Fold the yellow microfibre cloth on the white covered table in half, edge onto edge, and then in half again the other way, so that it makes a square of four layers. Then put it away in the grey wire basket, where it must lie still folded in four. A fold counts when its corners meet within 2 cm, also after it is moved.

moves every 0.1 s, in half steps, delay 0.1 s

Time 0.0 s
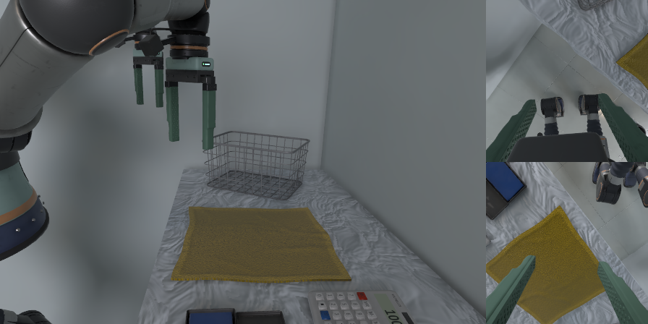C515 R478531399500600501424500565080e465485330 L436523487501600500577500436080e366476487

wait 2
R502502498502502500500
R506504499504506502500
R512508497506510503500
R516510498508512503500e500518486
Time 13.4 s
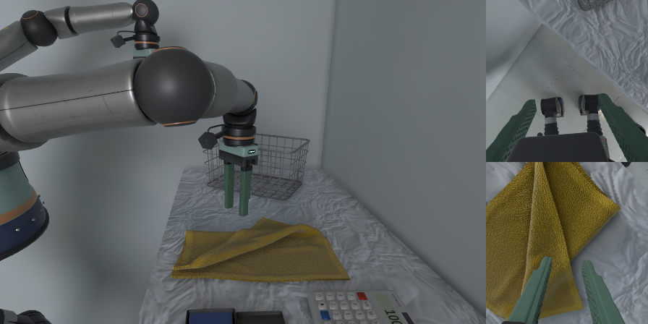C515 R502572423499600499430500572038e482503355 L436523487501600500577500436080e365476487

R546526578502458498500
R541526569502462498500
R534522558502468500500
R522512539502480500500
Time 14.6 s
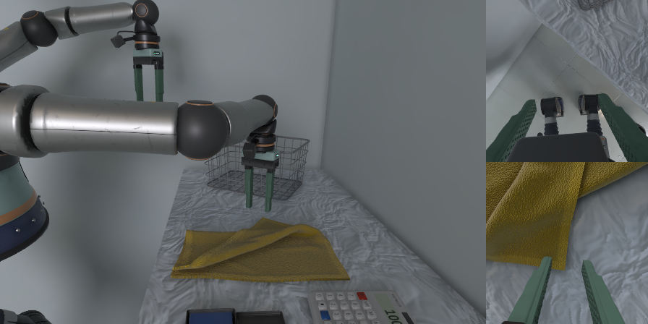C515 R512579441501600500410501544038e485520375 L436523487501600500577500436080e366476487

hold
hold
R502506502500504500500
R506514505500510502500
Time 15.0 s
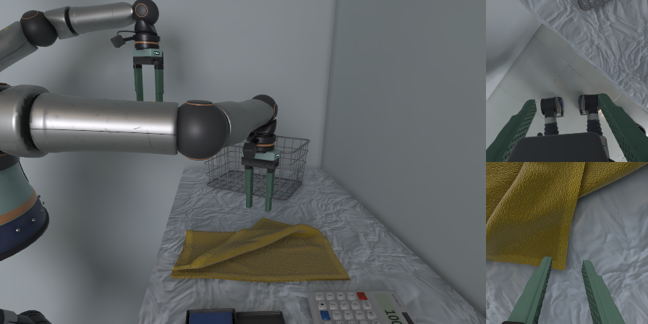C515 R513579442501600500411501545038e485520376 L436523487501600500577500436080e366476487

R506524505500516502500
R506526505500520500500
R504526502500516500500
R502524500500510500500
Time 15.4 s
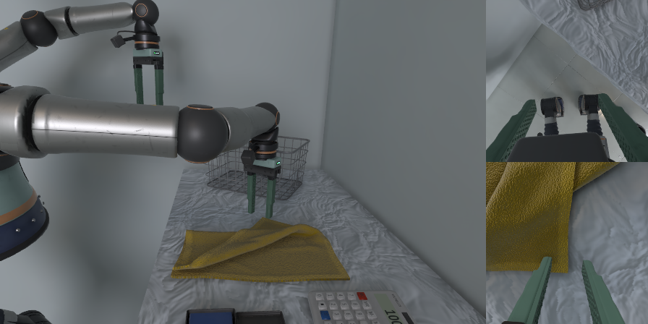C515 R514584443500600500417500556038e484522378 L436523487501600500577500436080e366476487

R500522500
R500520500500500500492
R502514498
R504508496500500500488
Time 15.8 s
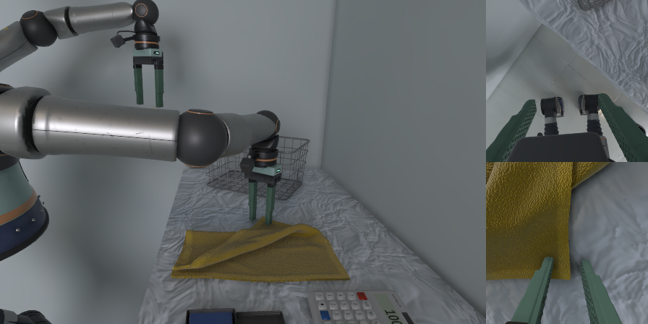C515 R514587442500600500418500557031e484524378 L436523487501600500577500436080e366476487

R507508495
R504508496500500502490
R507508495
R507508495502500502493
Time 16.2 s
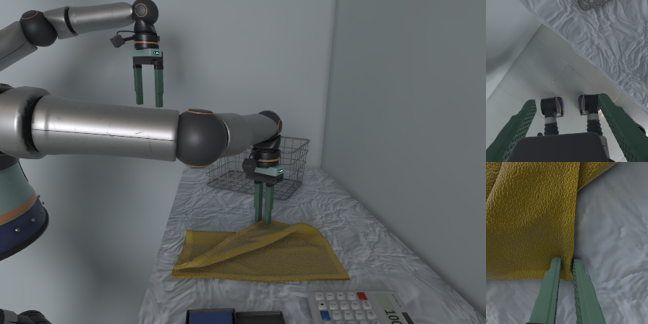C515 R516587441500600500418500557014e484524378 L436523487501600500577500436080e366476487

R507508495
R505508494500498500500
R507508495500498500495
hold
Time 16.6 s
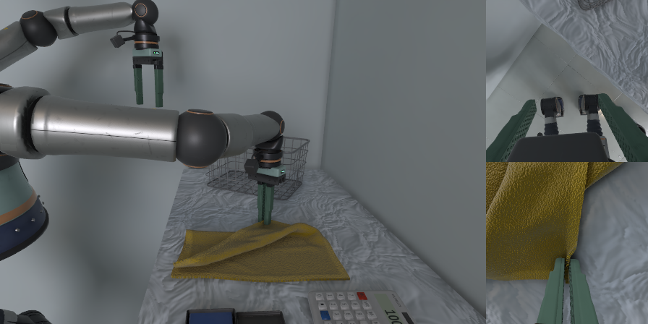C515 R517587441500600501418500557003e484524377 L436523487501600500577500436080e366476487

R504510496
hold
hold
R505492492500506500500
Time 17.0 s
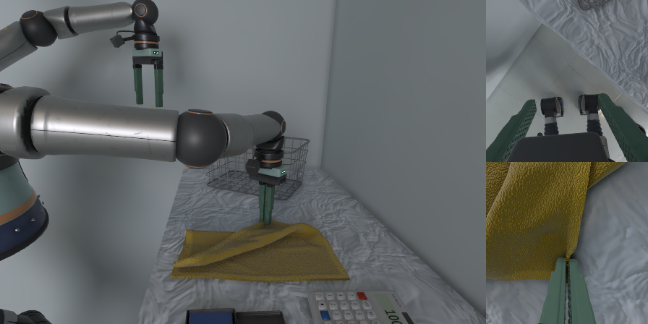C515 R517587441500600501418499557003e484524377 L436523487501600500577500436080e366476487

R508470487504514500500
R508444485510520501500
R506426483512524501500
R509422477512526503500
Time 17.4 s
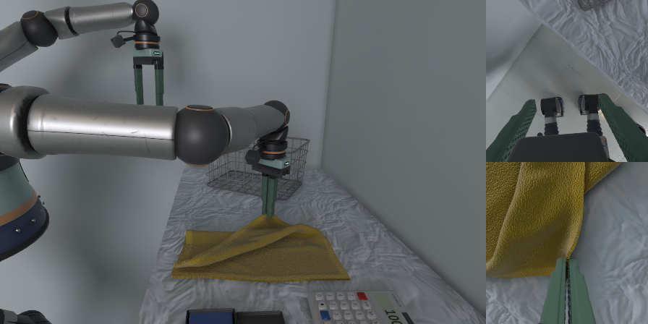C515 R518577437500600507426495567003e485520370 L436523487501600500577500436080e366476487

R513426471512528503500
R518434462514528504500
R523442452513528506500
R529452443513528508500
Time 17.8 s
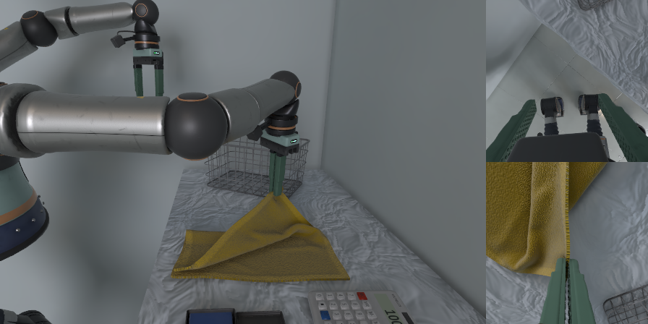C515 R522562429499599517442486580003e485516360 L436523487501600500577500436080e366476487

R533462437513530508500
R536474432513528508500
R536486432513528508500
R536500432513528508500
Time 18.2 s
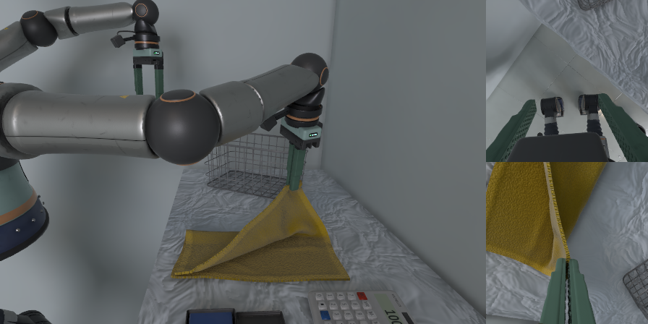C515 R530556415498596527462474589003e482515349 L436523487501600500577500436080e366476487

R536510432513528508500
R536522434513526510500
R535532436513526510500
R533542441511526509500
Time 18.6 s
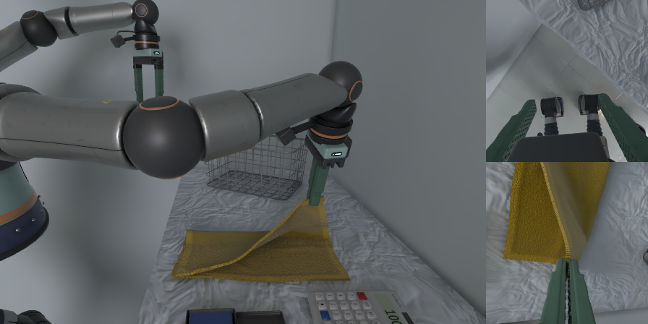C515 R538560400498593537483463591003e479517340 L436523487501600500577500436080e366476487

R530550447511526511500
R527558455511524511500
R522560462511522507500
R515552474508516503500
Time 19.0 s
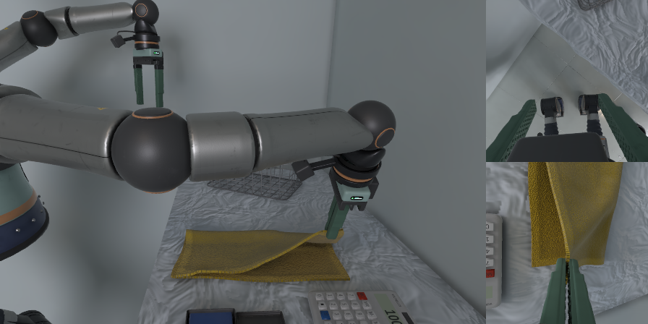C515 R544572390499589545502455589003e478520337 L436523487501600500577500436080e366476487

R508538485504508500500
R503520494
R502506498
hold
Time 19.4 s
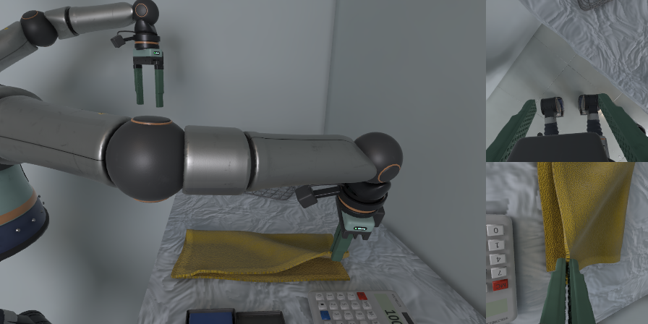C515 R545577388500588547505453588003e478521336 L436523487501600500577500436080e366476487

hold
hold
hold
hold
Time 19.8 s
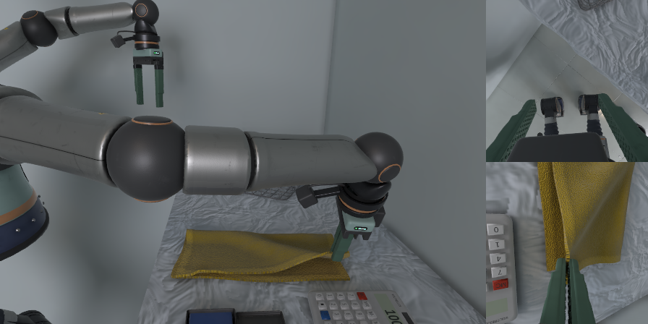C515 R545577388500588547505453588003e478521337 L436523487501600500577500436080e366476487

R500500502
hold
hold
hold
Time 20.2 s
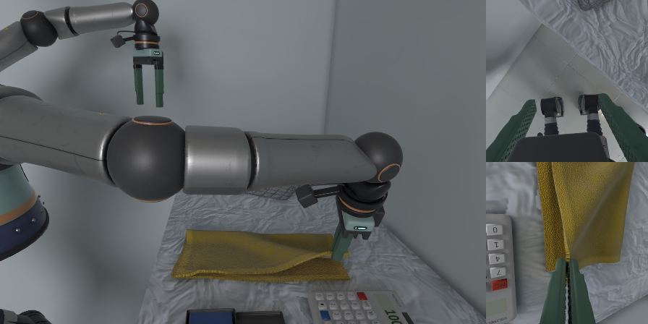C515 R545577388500588547505453588003e478521337 L436523487501600500577500436080e366476487

R500512498500502500500
R503522494500504498500
R505526492502506498500
R503524492
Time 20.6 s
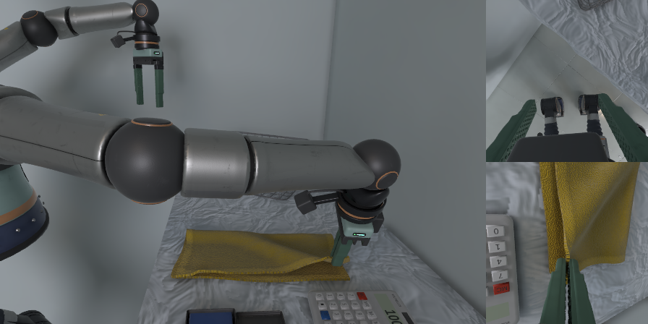C515 R546581387502588547507453588003e477522336 L436523487501600500577500436080e366476487

R503514494
hold
hold
hold
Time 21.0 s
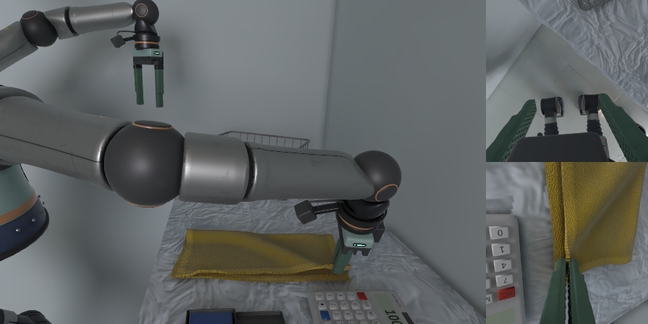C515 R546583387502588548507452588003e477522336 L436523487501600500577500436080e366476487

R500500500500500500535
hold
hold
hold
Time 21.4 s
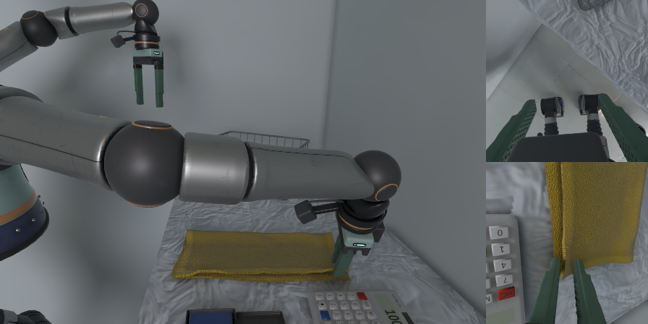C515 R546583387502588548507452588025e477522336 L436523487501600500577500436080e366476487

hold
hold
hold
hold
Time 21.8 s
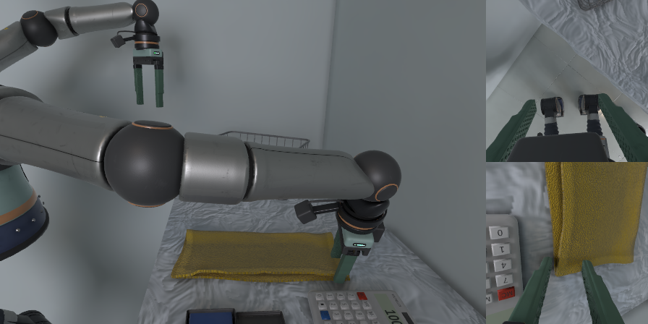C515 R546583387502588548507452588038e477522336 L436523487501600500577500436080e366476487

R499482494
R498464486
R492454483498504500500
R483454488496508502503
